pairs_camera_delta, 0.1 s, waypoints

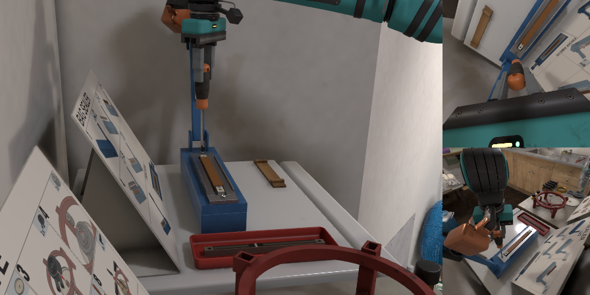R -39 -159 1058, -3 94 34, -49 28 -83, 31. Camera 429, 2 -95 -31

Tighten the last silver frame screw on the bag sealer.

position x=+0 y=-3 z=-1 rotation rx=+1.4 ry=-35.3 rz=-12.7 grip=-9
